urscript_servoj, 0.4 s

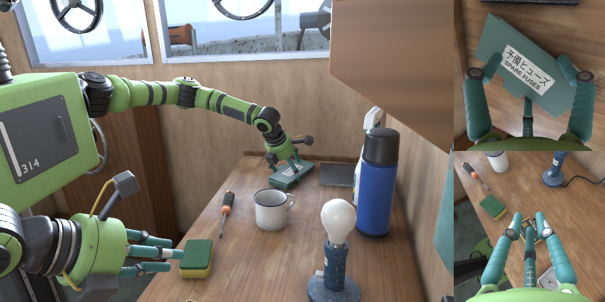R joints 25 52 -20 133 -104 65 -36, 443 -103 201, 42 71 -57, 89 -19 41, 25. L joints 62 69 -78 77 58 -64 -126, 520 553 24, 25 35 -90, 61 -78 -13, 89. Torso joints 770. Camera 682 -423 522, -34 86 -38, 94 34 -8
servoj([0.4437, 0.9092, -0.3558, 2.3193, -1.8178, 1.1307, -0.6339]) # right
rq_move(192) # right
servoj([1.0887, 1.1964, -1.3654, 1.3429, 1.0168, -1.1148, -2.2034]) # left
rq_move(33) # left
set_torso([0.770])

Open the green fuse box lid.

servoj([0.4406, 0.9097, -0.3556, 2.3194, -1.8188, 1.1287, -0.6353]) # right
servoj([0.9793, 1.1784, -1.2095, 1.3364, 0.9658, -1.1561, -2.2303]) # left
rq_move(0) # left
